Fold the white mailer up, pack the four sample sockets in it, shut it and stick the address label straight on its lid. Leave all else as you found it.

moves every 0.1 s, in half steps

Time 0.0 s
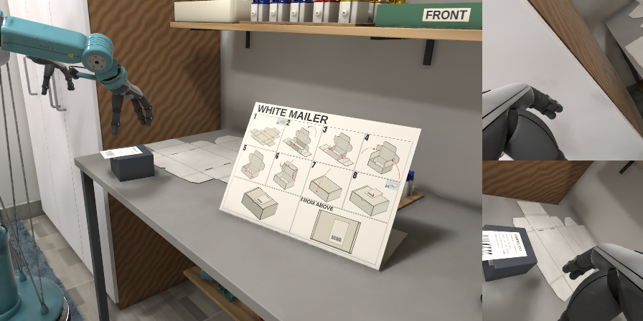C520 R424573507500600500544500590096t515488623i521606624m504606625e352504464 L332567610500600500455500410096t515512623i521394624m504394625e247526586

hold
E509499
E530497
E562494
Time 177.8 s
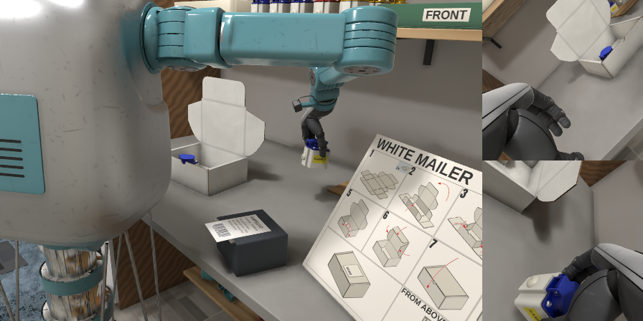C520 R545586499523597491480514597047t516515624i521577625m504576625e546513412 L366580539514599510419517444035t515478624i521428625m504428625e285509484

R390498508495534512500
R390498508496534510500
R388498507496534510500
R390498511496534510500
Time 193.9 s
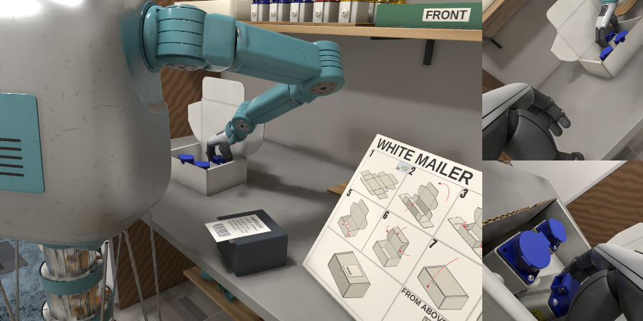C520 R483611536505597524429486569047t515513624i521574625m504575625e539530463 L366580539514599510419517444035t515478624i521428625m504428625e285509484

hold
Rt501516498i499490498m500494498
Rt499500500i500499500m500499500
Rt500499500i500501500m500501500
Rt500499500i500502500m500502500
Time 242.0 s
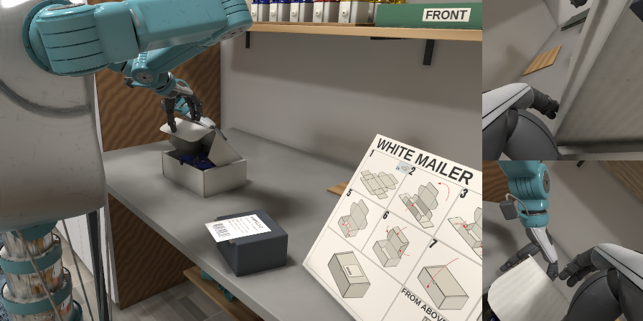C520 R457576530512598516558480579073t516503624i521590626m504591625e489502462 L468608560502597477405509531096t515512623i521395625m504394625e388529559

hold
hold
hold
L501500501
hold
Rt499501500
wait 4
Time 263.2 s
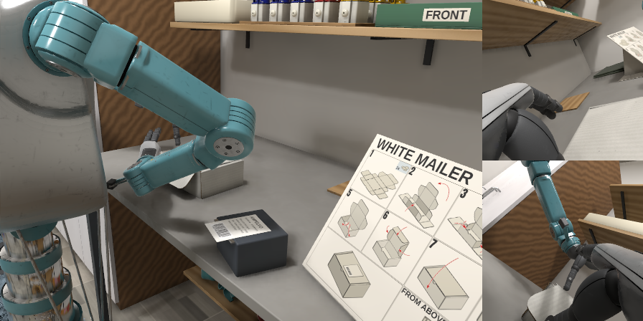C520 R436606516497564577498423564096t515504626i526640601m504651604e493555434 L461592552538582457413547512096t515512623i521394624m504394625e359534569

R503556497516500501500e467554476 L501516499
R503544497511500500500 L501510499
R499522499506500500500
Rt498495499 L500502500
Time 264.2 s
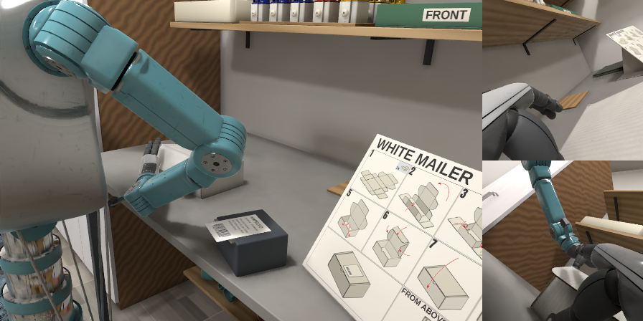C520 R436612516497559581498419559096t515509627i526641601m504651604e488563430 L461594551538582457413547512096t515512623i521394624m504394625e359536569

R520478517507500499500t499495499
R523474520508500500500 Lt501500500
R523474520507500501500
R521476518507500501500
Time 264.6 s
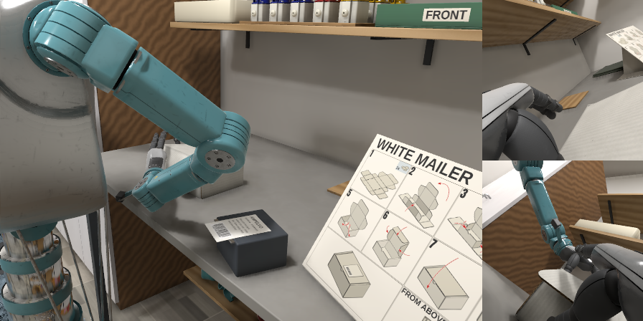C520 R440607520496555584498416555096t514504626i526641601m504651604e490560431 L461594551538582457413547512096t516512623i521394624m504394625e359536569

R520472514507500499500
R516468510507500499500 Lt500499499
R509464506507500501500t500499500e511484503
R507462504507500501500t500498500 Lt500498500
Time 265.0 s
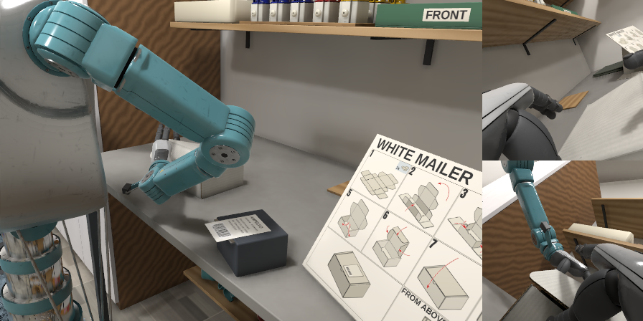C520 R443601522497550586498414550096t514504626i526641601m504651604e492558431 L461594551538582457413547512096t516512622i521394624m504394625e359536569

R507464504508500500500t499497500 Lt502498500
R506468503 Lt501497501
R506472503506500500500t498498499 Lt500497501
R504474501506500500500t498498499 Lt499499501
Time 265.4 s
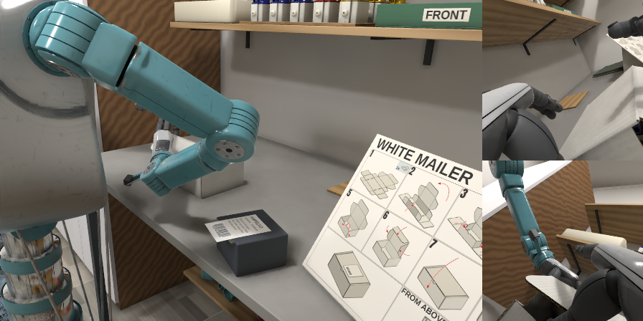C520 R444594523497547588498411546096t513501625i526641601m504651604e494555430 L461594551538582457413547512096t516510623i521394624m504394625e359536569

R504474501t498498499 Lt499498501
R504476501504500501500t498498499 Lt499498500
R504476501504500501500t499497499 Lt499497500
R503474503506500500500e507486504
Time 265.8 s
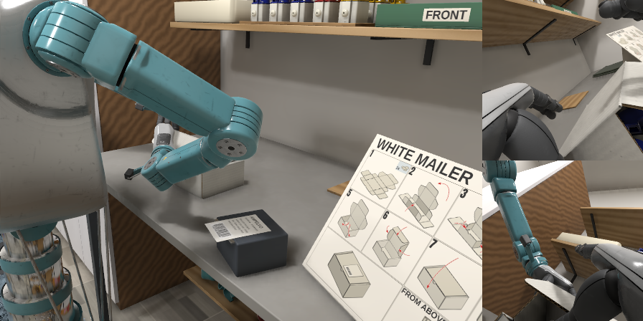C520 R445589523497544590499410544096t512498624i526641601m504651604e495554429 L461594551538582457413547512096t516508623i521394624m504394625e359536569

R503480503t500497500e507488504
Rt500497500
hold
Rt500498499
hold
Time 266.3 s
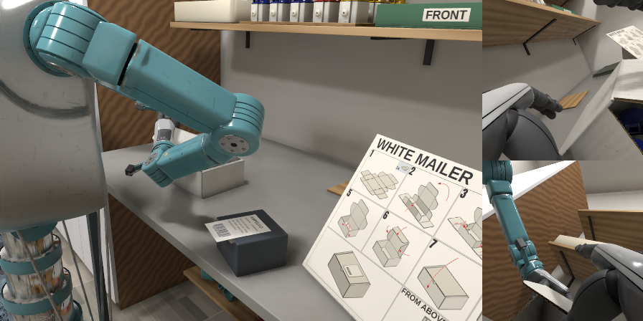C520 R445586523497542591499409542096t512494624i526641600m504651604e496552430 L461594552538582457412547512096t516507623i521394624m504394625e359535569

R500500500
Lt500499501
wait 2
L500502500
Lt500500499
hold
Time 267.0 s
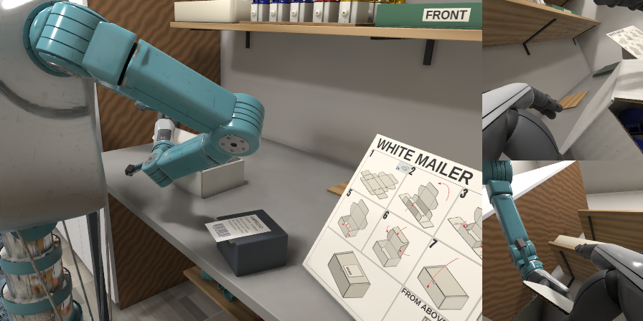C520 R445586523497542591499409542096t512493623i526641600m504651604e496552430 L461594552538582457412547512096t516507624i521394624m504394625e359535569

hold
Lt500500501
hold
hold
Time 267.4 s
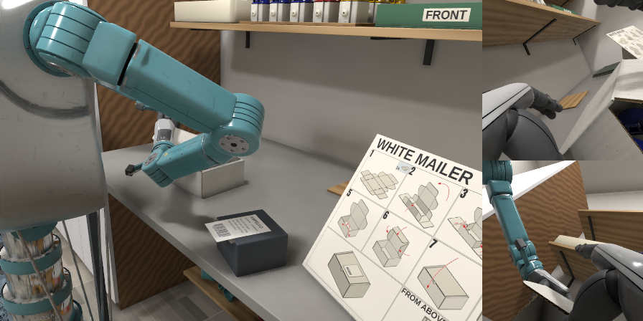C520 R445586523497542591499409542096t512493623i526641600m504651604e496552430 L461594552538582457412547512096t516507624i521394624m504394625e359535569

hold
Lt500501499
Lt500501499
hold
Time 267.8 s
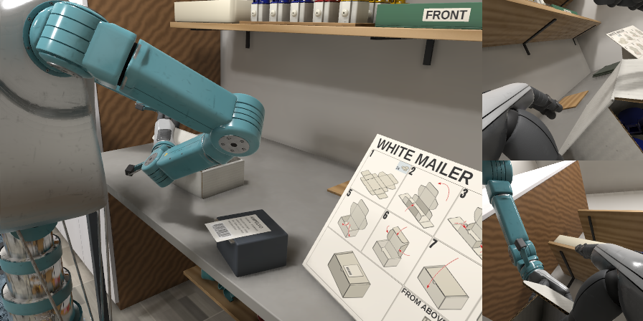C520 R445586523497542591499409542096t512493623i526641600m504651604e496552430 L461594552538582457412547512096t516507623i521394624m504394625e359535569

hold
hold
hold
hold
hold
hold
hold
hold
hold
hold
hold
hold
hold
hold
hold
hold
hold
hold
hold
hold
hold
hold
hold
hold
hold
hold
hold
hold
hold
Ri500501498
hold
hold
hold
Ri501503496
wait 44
R500498500t504502501i497485513m500468519
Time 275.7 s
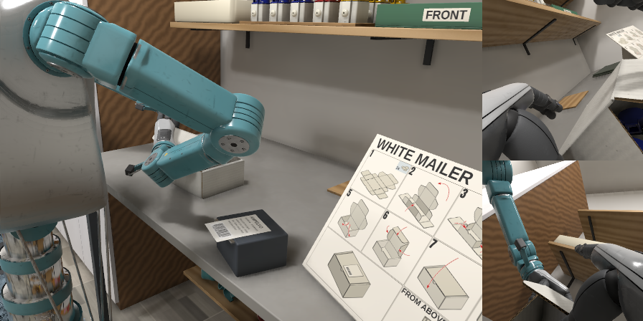C520 R445586523497542591499409542096t512493623i526640601m504651604e496552430 L461594552538582457412547512096t516507623i521394624m504394625e359535569

R500494500t504507501i495456525m500446521
R500494500t503510501i495458520m500451514
R499494499t501504501i498474508
R491496486492502500500t500493500i500490500m500490500
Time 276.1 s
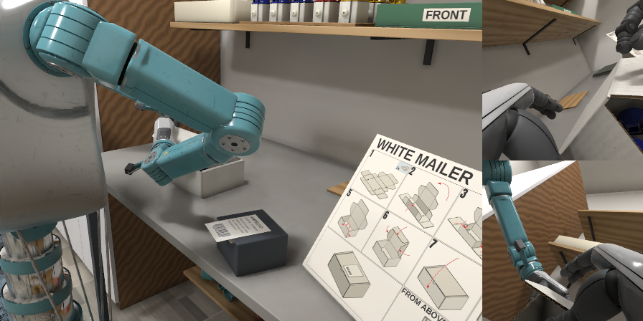C520 R445585523497542591499409542079t516502625i521595626m504596625e497552429 L461594552538582457412547512096t516507623i521394624m504394625e359535569

R482500473486504500500m500495501
R476498468480506500500t500497499i500497500m500498500
R477492472476510501500t500517502i499488501m500494500e504494496 L500500500
R484478484470514502500t500504500i500498500m500499500 L497490506501500501500
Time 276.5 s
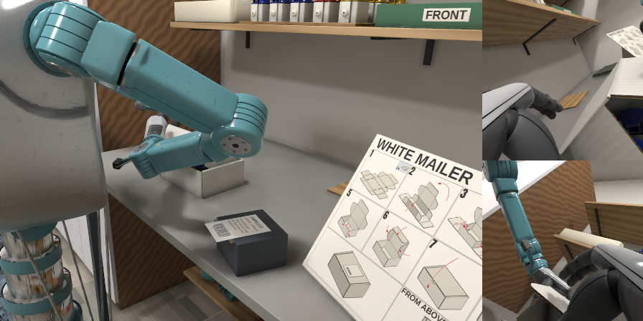C520 R441584517501554584501416554076t516499625i521589626m504591625e497551427 L461594552538582457412547513096t516507623i521394624m504394625e359535569

R493470499467516502500t500501499 L497480514504500504500
R497468506466518503500t500497498 L509488520511504514500t500503500
R500470508467520504500t500501499 L523508523516508524500t500504500
R506474511469522506500t500506501i500495501m500497500 L531516525520508528500t500504500
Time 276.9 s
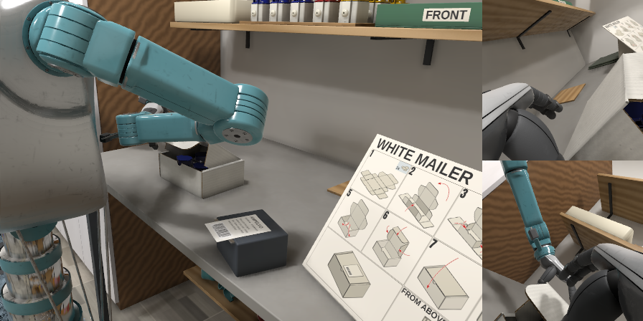C520 R441579517509572569511431571074t516501624i521590625m504591625e498548433 L462593555528588461409537518096t516510623i521394624m504394625e365528570

R509478514470522507500t500502500i499500500m500499500e492476551 L531520525523508531500
R510482516470522507500i500501500m500501500e492476551 L530522524523508531500t500501500
R514484517470522507500m500501500e489478548 L526528520520508528500
R517488517470524510500m500501500e487482544 L513536510514506520500
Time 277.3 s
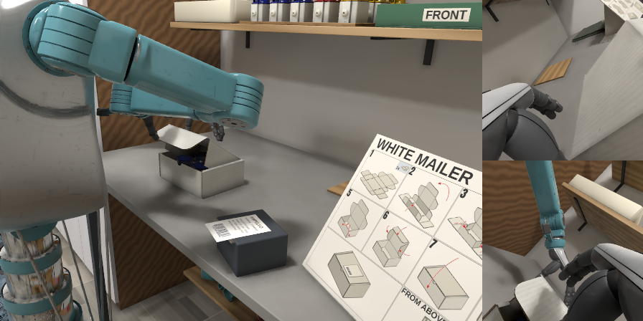C520 R443575519515586550526448581072t516504624i521590626m504590625e496543443 L467598561507596474405514527096t516512623i521394624m504394625e382522564

R518488518470524510500 L500540500509502508500
R521494521473526510500 L491544492503500503500
R527500524475526511500 L490540490
R531508525476526513500 L494524494
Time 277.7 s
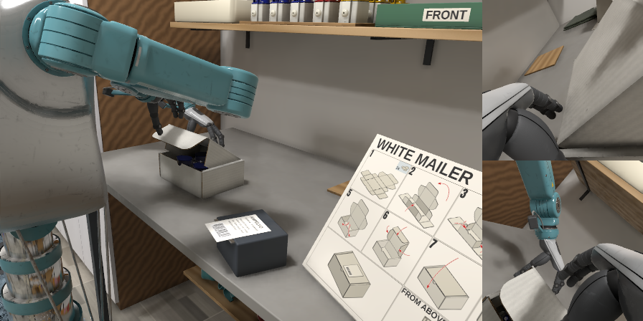C520 R448574523515595529545468583072t516503624i521590626m504590625e493541450 L466606560502597477405509529096t516513623i521394624m504394625e385526562

R533512524477524511500 L497510497
R521508515487516507500
R509502506494506503500 L500500500
hold
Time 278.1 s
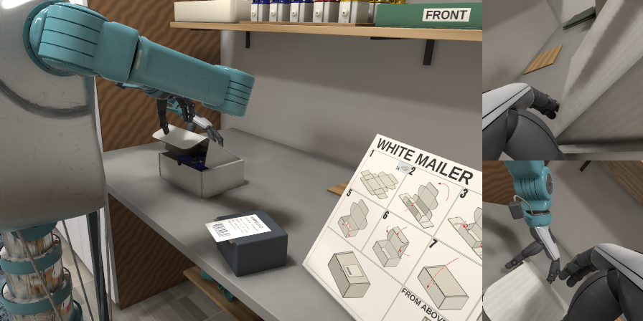C520 R452576526511598517556480580072t516503624i521590626m504590625e491540453 L466608559502597477405509529096t516513623i521394624m504394625e385527562

R500500500
hold
R501508499 L497500500
R507520493 L493500496
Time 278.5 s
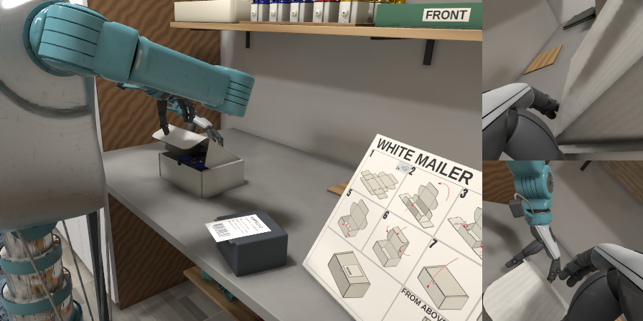C520 R452577526512598517556480580072t516503624i521590626m504590625e491541453 L465608559502597477405509529096t516513623i521394624m504394625e385527562

R513530493500502500500e507508484 L490500496500502500500
R516534499e506508486
R514534506501500499500e503510489
R514534511503500497500t499500500e500512492
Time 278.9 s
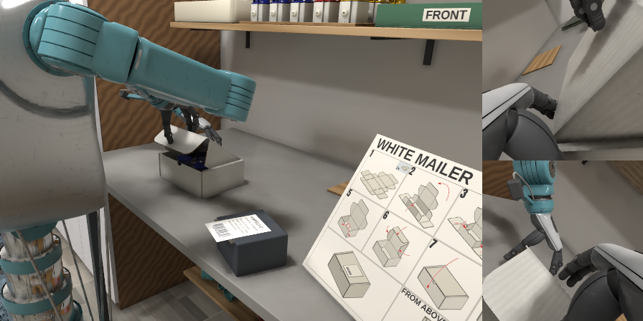C520 R455584526512598517556479580072t516503624i521590626m504590625e492543450 L464608559502597477405509530096t516513623i521394624m504394625e383526563

R517530514506500497500
R520526517507500496500 Li500501500
R520522517
R520518517500500500500t499502500
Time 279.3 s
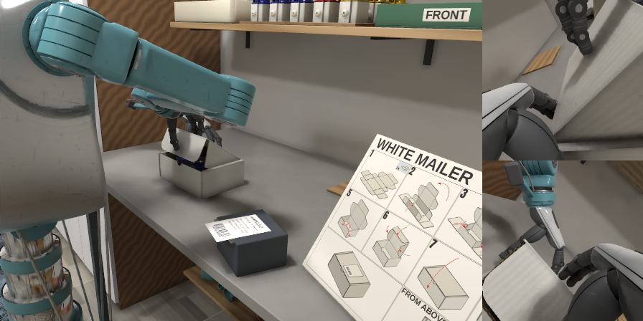C520 R459589529514597520556476579074t516501624i521590626m504590625e492545449 L464608559502597477405509530096t516513623i521395624m504394625e384526563

R516514513497500503500
hold
R503502503t498504501
Li501500500
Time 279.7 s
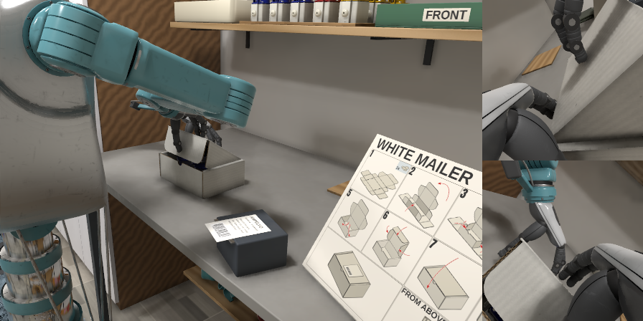C520 R460590530513597519556477580074t515501624i521590626m504590625e492545449 L464608559502597477405509529096t516513623i521394624m504394625e384526563

Rt498505501
Rt499505500
Rt499505500
Li501501500
R504502501 Li501503501
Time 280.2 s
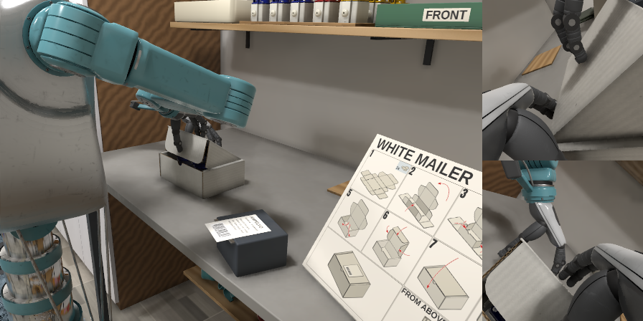C520 R460590530513597519556477580073t515503625i521590626m504590625e492545449 L464608559502597477405509529096t516513623i521395624m504394625e384526563

R506504503499500501500 Li501504501
R506504503 Li501505501
R506506503499498501500t499504500 Li501506502
R504510501500498500500 Li501506502
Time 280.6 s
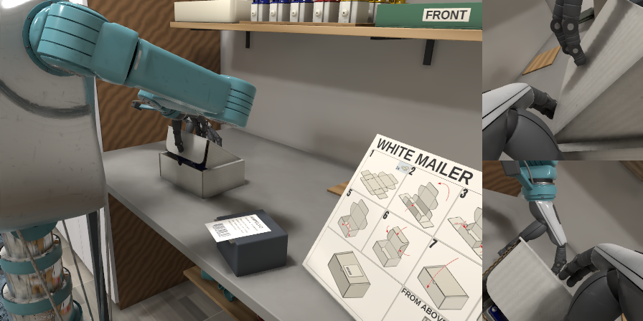C520 R461591531512598518556479580072t515503625i521590626m504590625e492545448 L464608559502597477405509529096t516513623i521397624m504394625e384526563

R501514499501498499500 Li501507502
R499516496504500496500 Li501508502
R499514496506500494500
R497516497506500494500t499504500 Li501506501
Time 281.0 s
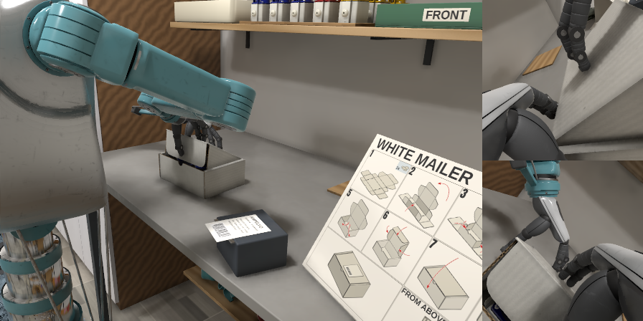C520 R461593530514597520555476580072t515504624i521590626m504590625e491547447 L465607559502597477405509529096t516513623i521401626m504394625e384526563

R497518497507500496500 Li501506501
R499518496508500494500 Li501506501
R499516496507500496500t499503500e497508497 Li501506501
R497512497503500497500 Li501507502
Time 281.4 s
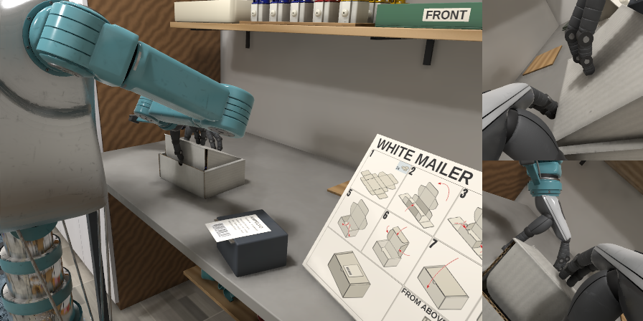C520 R460596530517595526554469578073t515504624i521591625m504591625e491549446 L465607559502597477405509529096t516512623i521402626m504394625e384526563

Ri499499500
hold
hold
Rm500499500
Rt499501501i500501500m501502500
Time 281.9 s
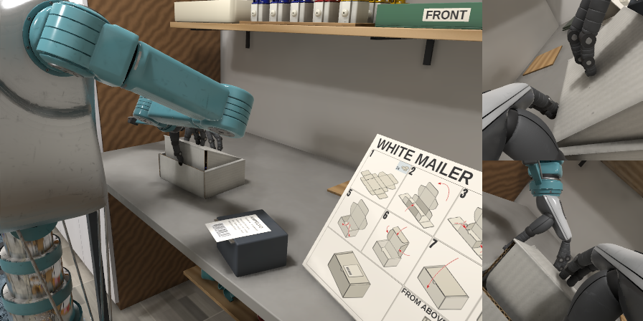C520 R460597530518595526554468578074t515503624i521591625m504591625e491549446 L465607559502597477405509529096t516512623i521403627m504394625e384526563

R503504497496496501500t499494501i500508500m501508500 Li502505501
R503504497494494503500t500488500i500515499m501516500
R503502497494494503500t500486497i500514498m500514500 Li501502500
R500504497494498503500t500489497i500506499m499507500
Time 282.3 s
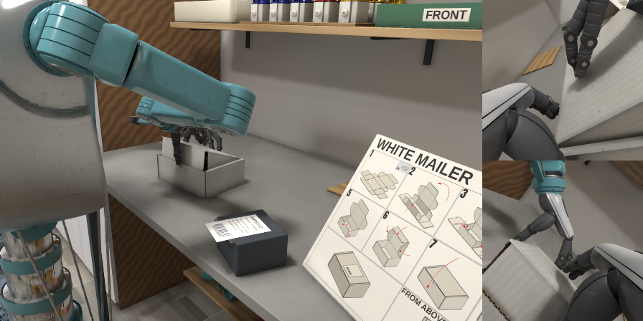C520 R461597529515596523552472581096t515489623i521607624m505606626e492548446 L464608559502597477405509529096t516512623i522406627m504394625e383526563

R499504496496498504500t500494498 Li500499500
R496504496494500506500t501500500i500499500 Li500499500
R496502496493500504500 Li500499500
R497504497494500503500 Li500499499
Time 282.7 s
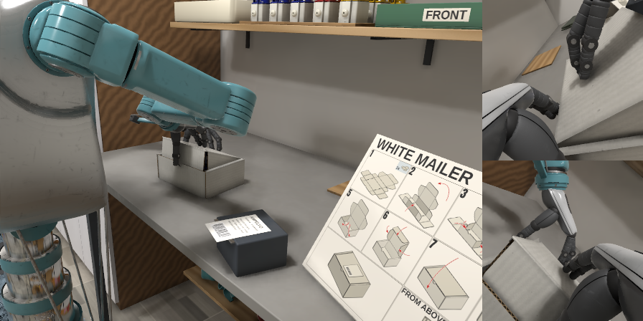C520 R460598528513597519553477582096t515487622i521606624m504607626e492548445 L464608559502597477405509530096t516512623i522405627m504394625e383526563

R497504494494500503500 Li500498499
R496506493493500504500 Li499495499
R496506493493500504500 Li499491498
R496510493493500504500i500497501m501496500 Li500492498
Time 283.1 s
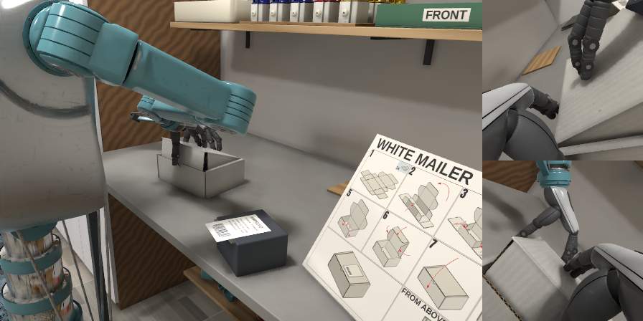C520 R459599527510598516553481582096t516487623i521608623m504610625e492548446 L464608559502597477405509530096t516512623i521398625m504394625e383526563

R494512494492500506500
R496512496492500506500i500496501m500495500
R496514496i500496502m500494501 Li500499500
R497518497i500496501
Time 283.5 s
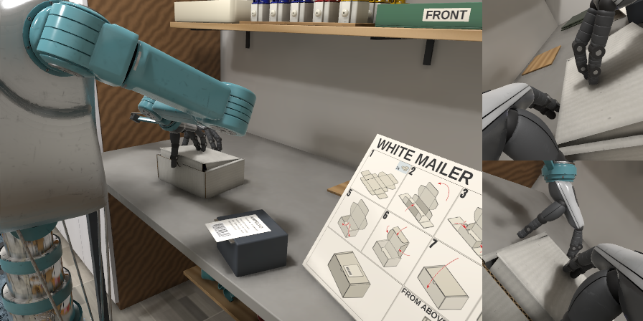C520 R459601526508599512554485583096t516488623i521606624m504609624e492548446 L464608559502597477405509530096t516513623i521394624m504394625e383526563

R497518497
R497516497i500497500m500494501
R497516497i500497501m500494502
R499518496i500496502m500493502
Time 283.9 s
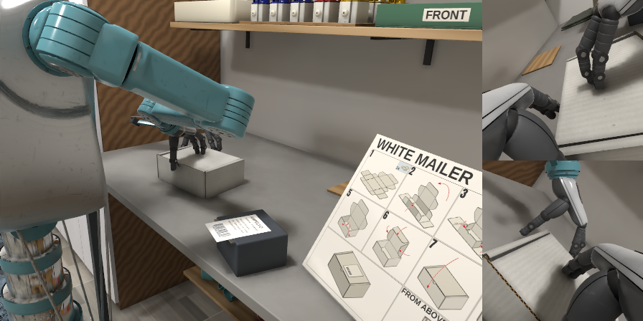C520 R458602526509599513554484583096t516487623i521602625m504608625e491550446 L464608559502597477405509530096t516513623i521394624m504394625e383526563

R500512497i500500501m501493502e501496501
Ri500502500
Ri500503499
Ri500503499m501493502
Ri500503499m501492502
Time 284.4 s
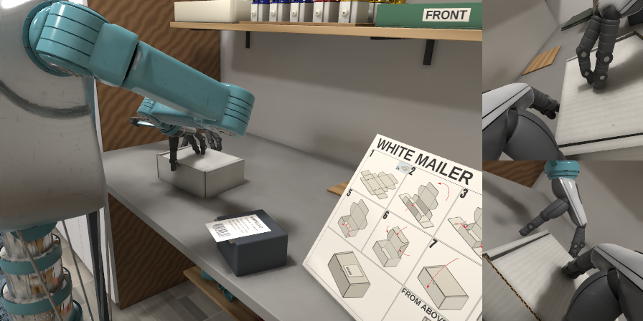C520 R459603526509599514554483583096t516487623i521604625m504608625e491549446 L464608559502597477405509530096t516513623i521394624m504394625e384526563

hold
Ri500501500
hold
hold
Rm500492502
hold
Rm500491502
Rm501491502
hold
hold
hold
hold
hold
hold
Rm501491502
hold
hold
Rm500490502
hold
hold
hold
Rm501490502
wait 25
Rm501489502
hold
hold
hold
hold
Rm500490502
hold
hold
hold
hold
hold
hold
hold
hold
hold
hold
hold
Rm501489501
hold
hold
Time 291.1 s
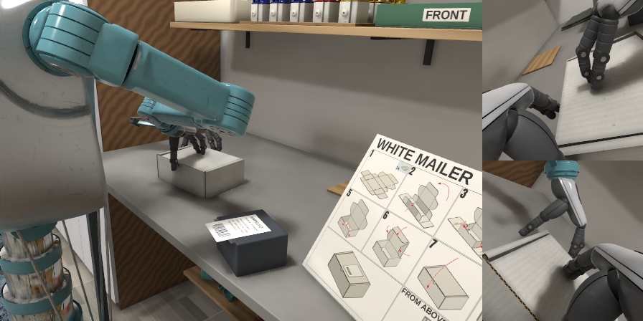C520 R459602526509599514554483583096t516487623i521606624m504607625e491549446 L464608559502597477405509530096t516513623i521394624m504394625e383526563

hold
Rm501490502
hold
hold
hold
hold
hold
hold
hold
hold
hold
hold
hold
Rm500490502
hold
hold
hold
hold
hold
hold
hold
Rm501489502
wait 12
Rm500489503
hold
hold
hold
hold
Rm501490501
hold
hold
hold
hold
hold
hold
hold
Rm501491501
hold
hold
hold
hold
hold
hold
hold
Rm500490501
hold
hold
hold
Rm500490502
hold
hold
hold
hold
hold
hold
Rm501490503
hold
hold
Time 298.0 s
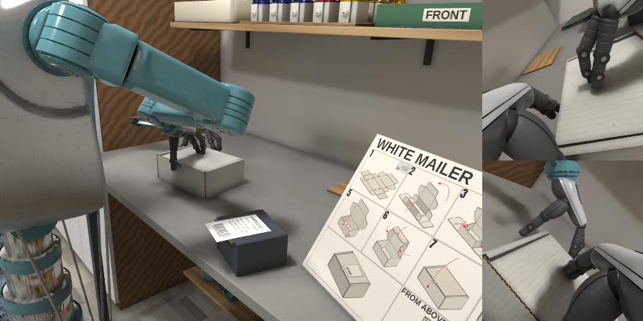C520 R459602526509599514554483583096t516487623i521606624m504606626e491549446 L464608559502597477405509530096t516513623i521394624m504394625e384526563

hold
hold
hold
hold
Rm501490501
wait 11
Rm500491501
hold
hold
hold
Rm501491502
hold
hold
hold
hold
hold
Rm500490502
hold
hold
hold
hold
hold
hold
hold
Rm501490503
hold
hold
Rm501490502
hold
hold
Rm501490501
hold
hold
hold
hold
hold
hold
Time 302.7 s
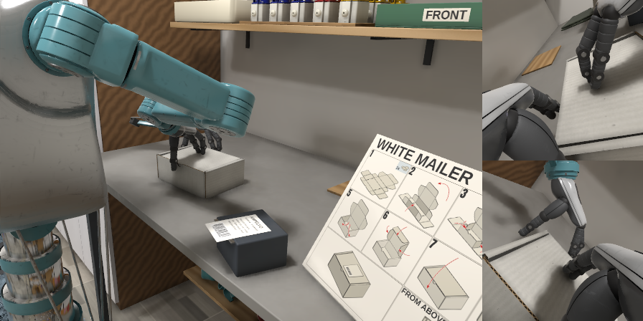C520 R459602526509599514554483583096t516487623i521606624m504606625e491549446 L464608559502597477405509530096t516513623i521394624m504394625e383526563

hold
Rm500491501
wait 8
R499486496t500508502i500494501m501491501 L501466504t500498501i500502501m500502500
R501458493t500514501i500488501m500490500 L503430508t499492501i500507501m500508500
R513442479503504497500t500517502i500485501m500490500 L501412510t499488501i500511501m500512500
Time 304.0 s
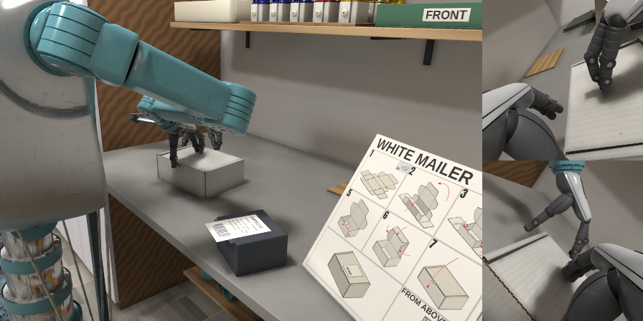C520 R459599526508599512554485583089t516495624i521599625m504598626e492547446 L465601560502597477405509529096t515510623i521398625m504397625e382521564

R525448455510508490500t499513500i500488500m500489500 L494418511503498500500t500487501i500513500m500512500
R541470431514512483500t499512500i500488500m500488500e530492445 L477436526506496500500t500490501i500511500m500512500
R552490414518516479500t500510500i500489500m500488500e529500428 L459456541507492499500i500512500m500512500
R558502405521518476500t500511500i500488500m500488500e524508416 L445478552507490499500i500512500m500512500
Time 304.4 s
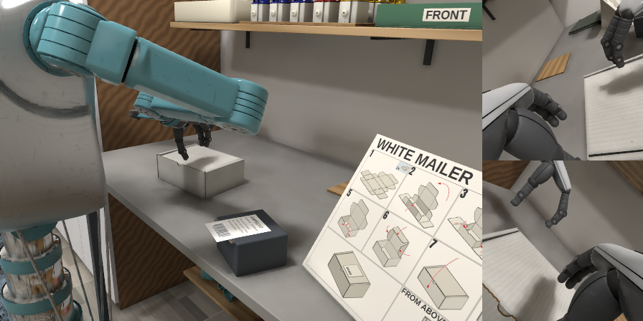C520 R467591513520596521558471576058t515511624i521582625m504584625e498545435 L460587565503598481404509527067t515495626i521414625m504413625e376509567

R558506402523518474500t500510500i500489500m500488500e518512411 L438490557510490499500t500499498i500512500m500512500e434486521
R555506402523518474500t500508500i500495500m500495500e511512412 L435496557511490497500t500494499i500512500m500512500
R549506402523518474500t500502500i500497500m500495500e505512415 L435498557511490497500t500491500i500512500m500512500
R539504401523518474500t500498500m500499500 L435498557513490499500t500490500i500506500m500507500e434500513
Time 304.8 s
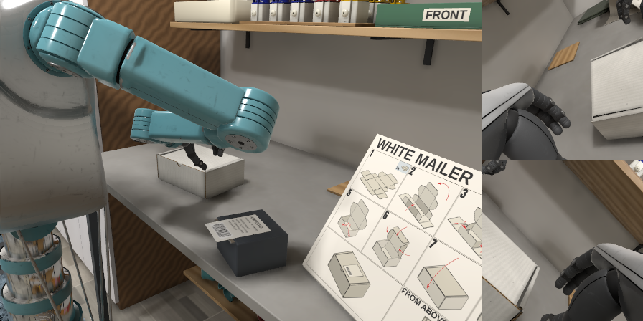C520 R479592493540586533559449562038t515521625i521573625m504574626e501548417 L447586577507599489402509520047t515491625i521429626m504429625e362506571

R529506400523518474500t501507499i500493499m500496499e483528407 L437498558513490499500t500489500i500505500m500505500e429508509
R519506398523518474500t500502500i500499500m500499500e467540397 L435498557510490499500t500489500i500503500m500503500e431508507
R514506395523518474500t500508499i500496499m500497499e459538394 L439498553510490499500t500488500e438508503
R511506395523518474500t500498500i500503500m500501500e453530400 L462498533t500495499i500505499m500503499e460506500
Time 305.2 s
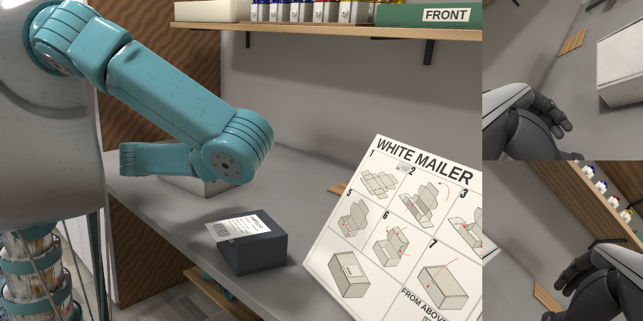C520 R484592472558571540556430545032t515524624i521569625m504571625e496554396 L434585589509600497401509513028t515477625i521434626m504434625e347508573

R510508397521518473500t500498500m500501500e449522407 L487500513503498500500t501483495i499512496m500507498
R510508397521518473500e450514417 Lt500498500i500501500m499500500
R508508404521518476500e455508429 Lt501488497i500504498m500502499
R504504439514512483500e470506459 Lt499504502i501493502m500497501
